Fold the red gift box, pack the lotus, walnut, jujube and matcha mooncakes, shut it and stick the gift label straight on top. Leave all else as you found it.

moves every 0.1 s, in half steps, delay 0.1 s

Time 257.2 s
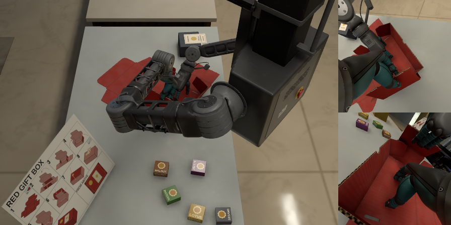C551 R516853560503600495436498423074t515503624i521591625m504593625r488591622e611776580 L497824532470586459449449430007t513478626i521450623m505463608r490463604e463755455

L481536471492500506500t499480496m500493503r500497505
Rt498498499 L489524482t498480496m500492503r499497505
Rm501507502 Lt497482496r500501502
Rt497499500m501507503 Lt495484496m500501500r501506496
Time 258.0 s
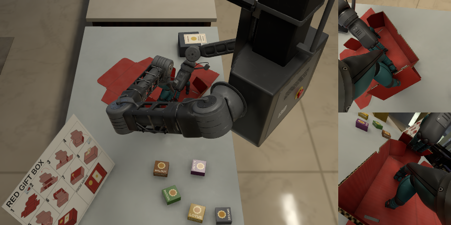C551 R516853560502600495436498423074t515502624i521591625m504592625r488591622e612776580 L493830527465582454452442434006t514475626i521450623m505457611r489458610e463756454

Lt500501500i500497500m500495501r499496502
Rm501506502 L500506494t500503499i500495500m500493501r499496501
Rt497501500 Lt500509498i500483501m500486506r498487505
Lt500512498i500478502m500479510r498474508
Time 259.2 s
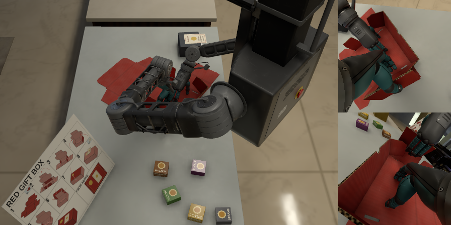C551 R516853560503600495436498423074t515503625i521591625m504592625r488591622e611776580 L492830527466582453452442434050t515488623i521423625m504423625r487423621e463756453

L468468449541500470500t500495500e461488363
Rm500502502 L467466447548500466500e473484350
Rm500502502 L468460449547500464500t500500501
L470452450544500467500
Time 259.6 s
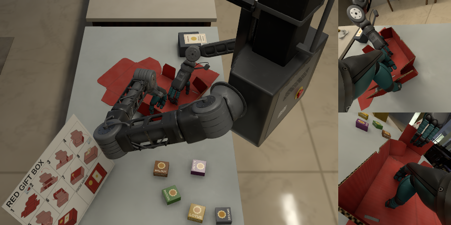C551 R516853560502600495436498423074t515502624i521591625m504592625r488591622e612776580 L487823519487598483442478421045t515483623i521423625m504422625r487422621e457754428

Rt496503500 L477442463534500475500
Rm501502502 L487434479523500484500
L470450502
Rt496504500 L437478521499500499500
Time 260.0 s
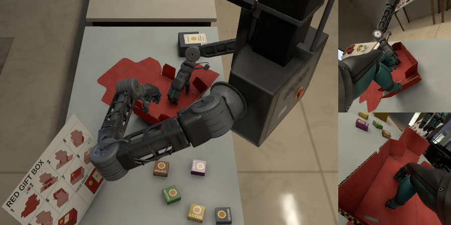C551 R516853560503600495436498423074t515502624i521591625m504592625r488591622e611776580 L483810515503600505441506419047t515484624i521423625m504422625r487422621e457749406

L417496543493500502500
Rm501501503 L415500563490500505500
L438510587490500507500e491504606
L471524610490498507500e500508629
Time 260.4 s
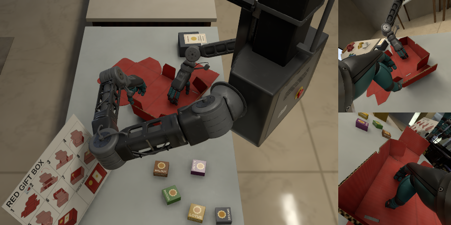C551 R516853560503600495436498423074t515502624i521591625m504592625r488591622e611776580 L465809526501600500441501419047t515484624i521423625m504422625r487422621e456750416

Rt496505501 L497542612490500507500e515514631
Rm501501503 L505554600493500507500
L504564564
Rt496505500 L502570524
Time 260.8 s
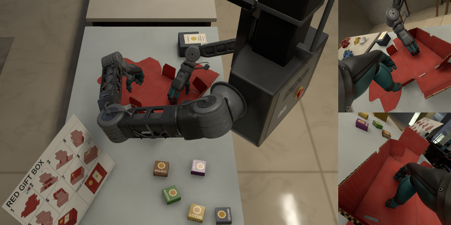C551 R516853560503600495436498423074t515502625i521591625m504592625r488591622e611776580 L463818548497600495441494419047t515484624i521423625m504422625r487422621e458752443

L501574499499500501500
Rm501500502 L503568494
L504546496
Rm501499502 L503522494
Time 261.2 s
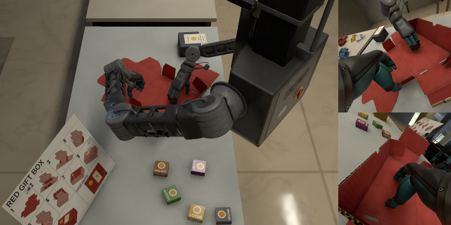C551 R516853560503600495436498423074t515503625i521591625m504592625r488591622e611776580 L463832550496600494441493419047t515484624i521423625m504422625r487422621e463758449

hold
Rt495505500
hold
L501516496
Rt495506500m500498503 L500536497
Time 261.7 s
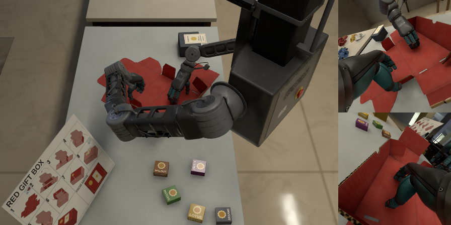C551 R516853560503600495436498423074t515502625i521591625m504592625r488591622e611776580 L463833550496600494441493419047t515484624i521423625m504422625r487422621e464759449

L503550497
L501552496e515514516
L501538496
Rt496507499
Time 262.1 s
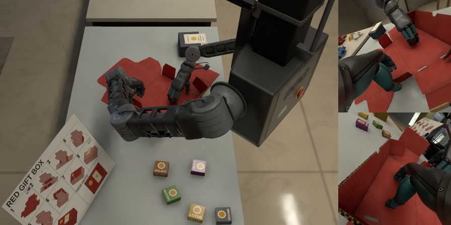C551 R516853560503600495436498423074t515502624i521591625m504592625r488591622e611776580 L463840550496600494441493419047t515484624i521423625m504422625r487422621e467763452

L503504497
Rm501498503
Rt496507500 Lt500498500i500502500m500503500r500502500
Rm501497502 Lt500482500i500507501m500507502r499507502
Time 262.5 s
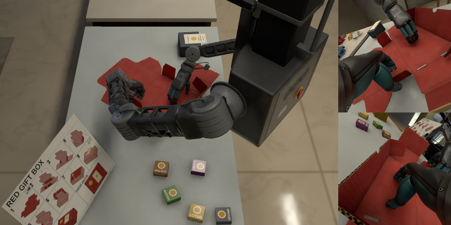C551 R516853560502600495436497423073t515503624i521591625m504592625r488591622e612776580 L463844550496600494441493419047t515484624i521423625m504422625r487422621e467763453

Lt499482500i501514497m500514495r499514497
Rt496506501 Lt500482499i501514497m500514495r500514497
Lt501485498i500514496m500513495r501513496
Rm501497503 Lt501490499i499513495m501512494r501513495
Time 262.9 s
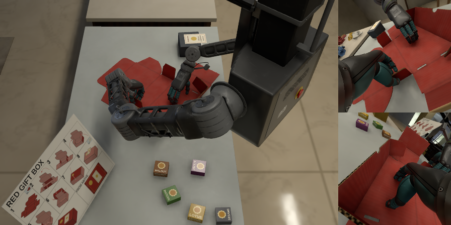C551 R516853560502600495436498423073t514503624i521591625m504592625r488591622e611776580 L463844550496600494441493419020t515468625i522434624m504434623r486433620e467763453

Rt497506501 Lt502489498i499513495m501512494r501512494
Rm501497502 Lt502488496i499513493m501511493r502512493
Rm501497502 Lt503485494i499512493m500511492r502511493
Lt502484494i498511493m500511492r502511492
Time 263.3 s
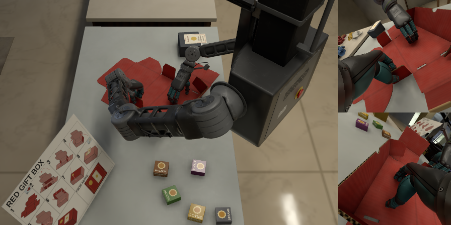C551 R515853560503600495436498423073t515503625i521591625m504591625r488591622e611776580 L463844550496600494441493419000t515461625i522447620m505447617r487447615e467763453

Rt497507500 Lt502481493i498509495r501511492
Lt502475491i499506497r502510492
Lt503471488r502510492
Lt502469487m500506495r501510492
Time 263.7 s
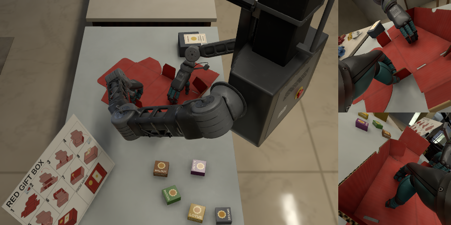C551 R515853560503600495436498423073t515502625i521591625m504591625r488591622e611776580 L463844550496600494441493420000t515465625i520453616m505452613r488453611e467763453

L504496496
L508490494501498501500
Rm500497503 L514486491503498503500
Rt497508500 L518484487503498503500t502488496r501508496
